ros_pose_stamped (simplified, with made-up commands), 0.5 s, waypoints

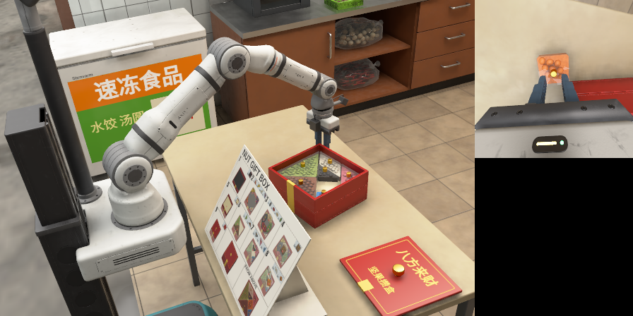R 712 121 72, 0 1 -100, 27 -96 0, 27. Base. Camera 42 -1162 983, 23 81 -55, 94 -33 -9
pose: {position: {x: 0.7121, y: 0.1206, z: 0.0721}, orientation: {x: -0.990, y: -0.138, z: -0.001, w: 0.003}}
gripper: {position: 0.0270}
base: {forward: 0.0000, left: 0.0000, turn_left: 0.000}

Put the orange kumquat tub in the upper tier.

pose: {position: {x: 0.7119, y: 0.1206, z: 0.0404}, orientation: {x: -0.990, y: -0.138, z: -0.003, w: 0.003}}
base: {forward: 0.0011, left: 0.0000, turn_left: 0.000}
